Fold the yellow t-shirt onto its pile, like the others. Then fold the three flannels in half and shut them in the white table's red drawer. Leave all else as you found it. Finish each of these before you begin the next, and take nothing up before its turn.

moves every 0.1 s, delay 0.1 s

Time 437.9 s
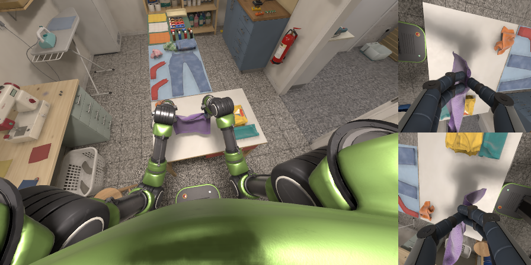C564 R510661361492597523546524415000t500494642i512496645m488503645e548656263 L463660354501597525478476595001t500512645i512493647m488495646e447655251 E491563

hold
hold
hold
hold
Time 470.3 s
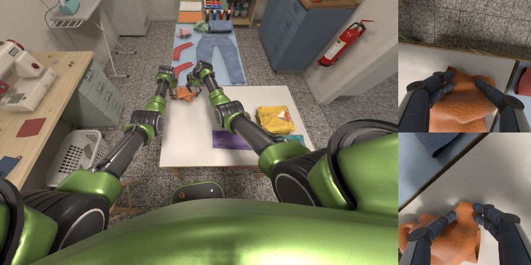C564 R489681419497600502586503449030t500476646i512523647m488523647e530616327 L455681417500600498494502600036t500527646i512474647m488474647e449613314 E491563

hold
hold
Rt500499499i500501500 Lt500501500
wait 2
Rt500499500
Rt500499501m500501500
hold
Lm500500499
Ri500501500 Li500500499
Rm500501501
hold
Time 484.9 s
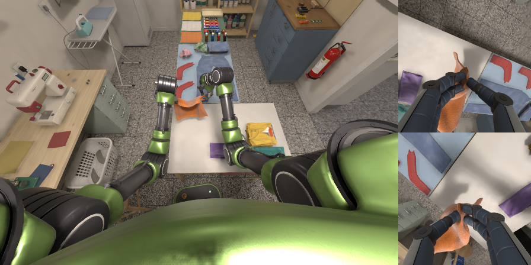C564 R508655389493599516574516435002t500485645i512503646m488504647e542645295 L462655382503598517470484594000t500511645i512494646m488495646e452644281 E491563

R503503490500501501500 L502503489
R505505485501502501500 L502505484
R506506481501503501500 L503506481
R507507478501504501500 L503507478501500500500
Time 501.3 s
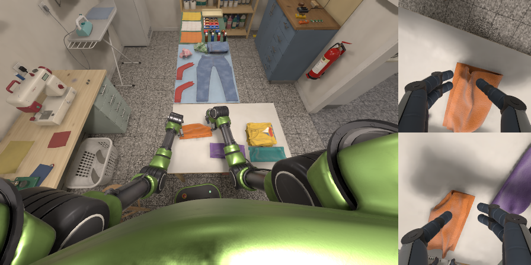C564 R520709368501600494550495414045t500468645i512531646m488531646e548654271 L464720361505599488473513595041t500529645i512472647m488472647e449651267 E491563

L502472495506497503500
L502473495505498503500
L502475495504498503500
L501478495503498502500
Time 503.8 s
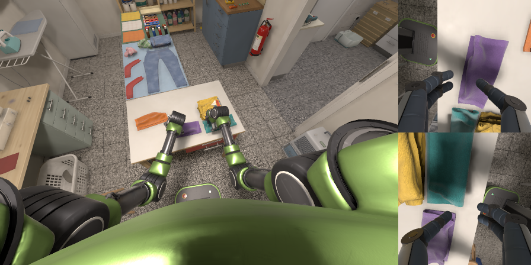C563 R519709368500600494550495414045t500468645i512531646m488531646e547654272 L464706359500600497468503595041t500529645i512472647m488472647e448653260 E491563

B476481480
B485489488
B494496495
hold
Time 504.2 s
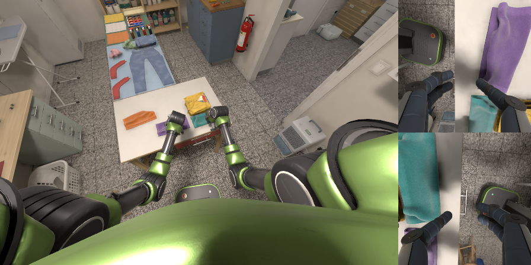C563 R519709369500600495550495414045t500468645i512531646m488531646e546654273 L464706360500600497468503595041t500529645i512472647m488472647e447653261 E491563

hold
hold
hold
hold
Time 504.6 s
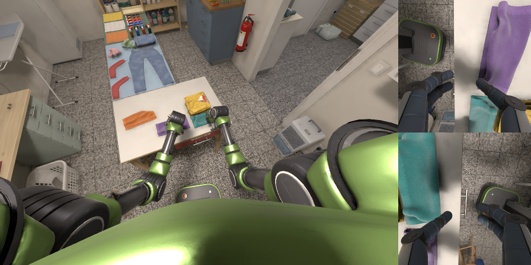C564 R521710368501600494550494414045t500468645i512531646m488531646e549654271 L465707359501600496468504595041t500529645i512472647m488472647e450653259 E491563

hold
L500500499
hold
hold
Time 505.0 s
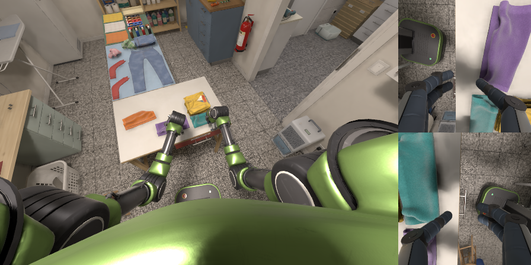C563 R520709368501600494550495414045t500468645i512531646m488531646e547654272 L465706359500600497468503595041t500529645i512472647m488472647e449653260 E491563

hold
hold
hold
hold
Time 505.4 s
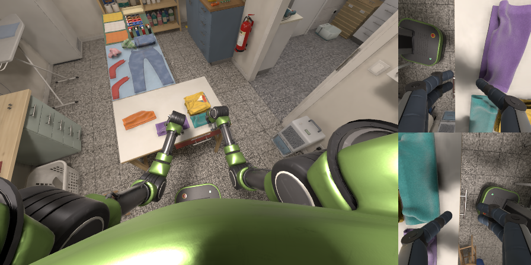C564 R520709368501600494550495414045t500468645i512531646m488531646e548654271 L465707359500600497468503595041t500529645i512472647m488472647e449653260 E491563

R500499499 L500499499
Re500505502 Le500505502
R500498500e500511502 Le500511502
Re499516502 L500498499e500516502
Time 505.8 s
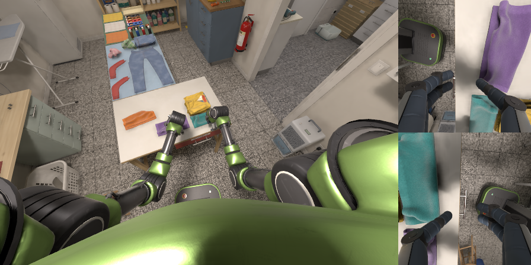C564 R520709368501600494550495414045t500468645i512531646m488531646e548654272 L465706359500600497468503595041t500529645i512472647m488472647e449653260 E491563

Re499520503 L500498499e501520503
Re499523503 Le501522504
Re499525504 Le501524505
Re499525505 Le501525505
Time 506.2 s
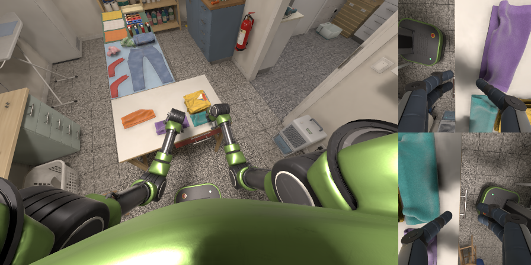C564 R520703368501600495550495414045t500468645i512531646m488531646e548654272 L465700359500600497468503595041t500529645i512472647m488472647e449653260 E491563

Re499525505 Le501525506
Re499524505 Le501523506
R500500498e499521505 Le501521506
Re499517505 L500500499e501517505
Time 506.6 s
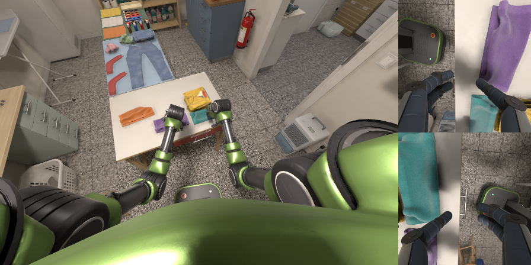C564 R520695368501600495550495414045t500468645i512531646m488531646e548654273 L465692359500600497468503595041t500529645i512472647m488472647e450652261 E491563

Le501513504
R499500499
hold
hold
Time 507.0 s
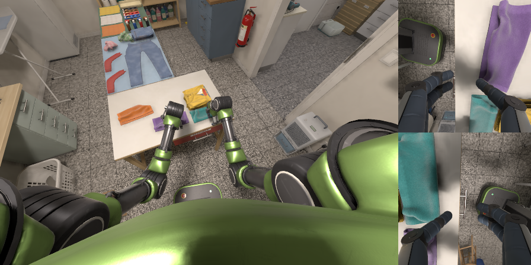C564 R520690368501600494550495414045t500468645i512531646m488531646e547654274 L465687359500600497468503595041t500529645i512472647m488472647e450652263 E491563

hold
R503503497501497498500t500504500i500495500m500496500
R505506495502495496500
R507508493502492494500t500504500m500496500
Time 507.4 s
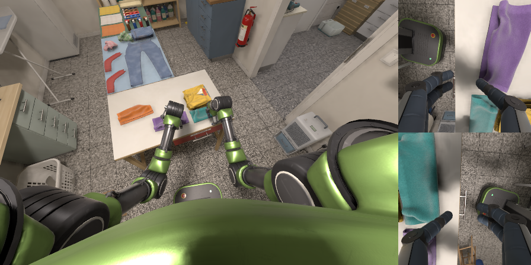C564 R520690368502600495551495414042t500470645i512529646m488530646e547654274 L465687359500600497468503595041t500529645i512472647m488472647e450652263 E491563

R508509491503491493500i500499500m500499500
R509510491503490493500t500509498i500493499m500493499
R510511490504489492500t500502500i500498500m500498500
R510512490504488492500t500508498i500493499m500493499
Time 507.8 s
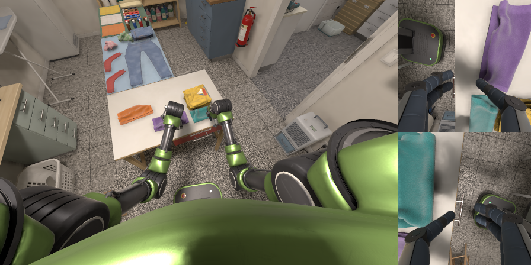C564 R523693366510600498559493420031t500476644i512524646m488525646e548654271 L465687359500600497468503595041t500529645i512472647m488472647e450652263 E491563

R511513490504487491500t500497501i500502501m500501501
R511512490504486491500
R511513490504486490500
R511512490504485489500
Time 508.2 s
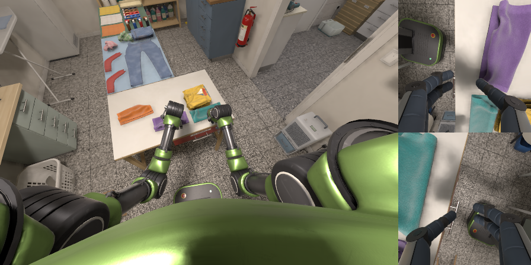C564 R527697363519598505569490429031t500475645i512524647m488524647e549655266 L465687359500600497468503595041t500529645i512472647m488472647e450652263 E491563

R511513490504485489500
R511512490504484489500
R511513490504483489500
R510513490505482488500
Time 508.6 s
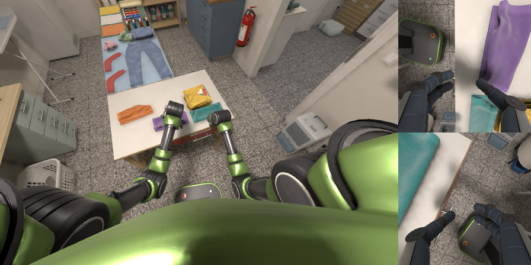C564 R531701360529595513579484441033t500474645i512525647m488525647e550656260 L465687359500600497468503595041t500529645i512472647m488472647e450652263 E491563

R510513490505482488500
R509513491505481488500
R509512491505481487500
R507512492505480487500
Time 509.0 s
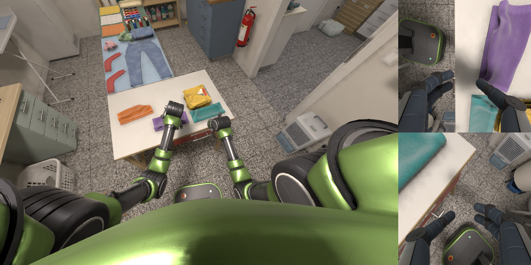C564 R534705358537589525587476457033t500474645i512525647m488525647e552656254 L465687359500600497468503595041t500529645i512472647m488472647e450652263 E491563

R506512492505479487500
R505512493505479487500
R504512493505479487500
R503511494505478487500
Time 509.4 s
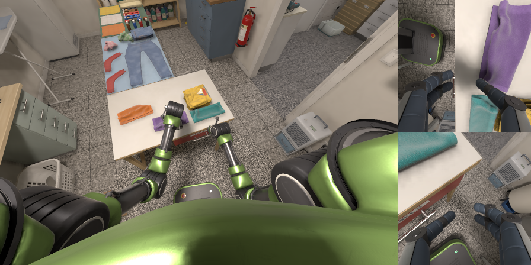C564 R536709356543582539590465475033t500474645i512525647m488525647e554656248 L465687359500600497468503595041t500529645i512472647m488472647e450652263 E491563

R502511495505478486500
R500511496505477486500
R498511495505477486500
R496511496504477487500
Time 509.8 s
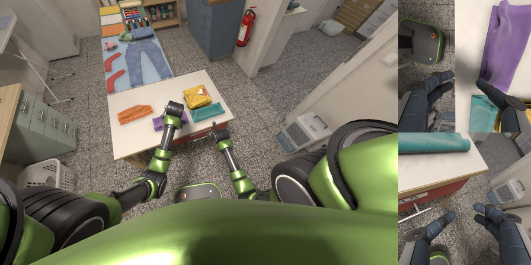C564 R537713355543573554588452495033t500474645i512525647m488525647e555656243 L465687359500600497468503595041t500529645i512472647m488472647e450652263 E491563

R495511496504477487500
R494511496504477487500
R492511497504477487500
R491511496504477487500
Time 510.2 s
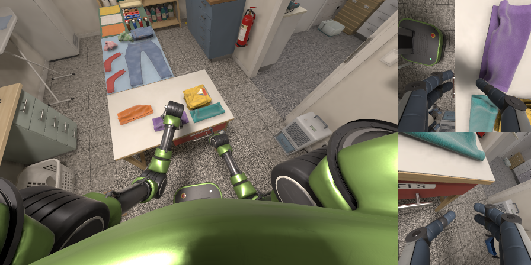C564 R535716355537564567578439514033t500474645i512525647m488525647e557655240 L465687359500600497468503595041t500529645i512472647m488472647e450652263 E491563

R490511497504477487500
R489511496504477488500
R488510497504477488500
R487510496504477488500
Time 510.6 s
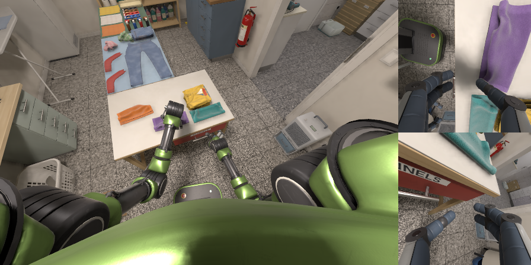C563 R532720354527556578563428529033t500474645i512525647m488525647e558655238 L465687359500600497468503595041t500529645i512472647m488472647e450652263 E491563

R486511495504478488500
R485511495503478489500
R485512495503479489500
R485511495503479490500
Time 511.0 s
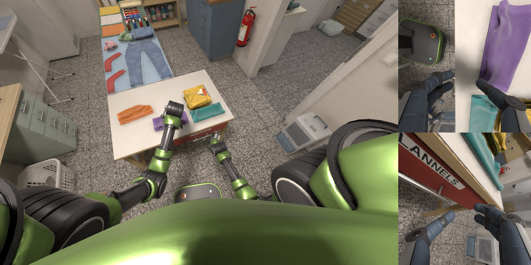C563 R527723353514550585545420540033t500474645i512525647m488525647e559655237 L465687359500600497468503595041t500529645i512472647m488472647e450652263 E491563

R486511494503479490500
R486511494503480490500
R486511493503480490500
R486511493502481491500
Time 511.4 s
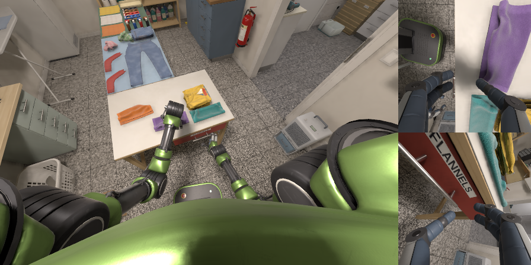C563 R522727352499546589526414545033t500474645i512525647m488525647e559655237 L465687359500600497468503595041t500529645i512472647m488472647e450652263 E491563

R487510493502482491500
R487510493502483492500
R488509493502483492500
R488509492502484493500
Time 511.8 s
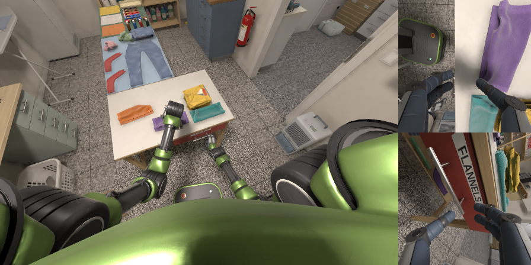C563 R518730350486545588508412546033t500474645i512525647m488525647e560655237 L465687359500600497468503595041t500529645i512472647m488472647e450652263 E491563

R489509491502485493500
R490509491501486493500
R491509491501487494500
R492508492501488494500
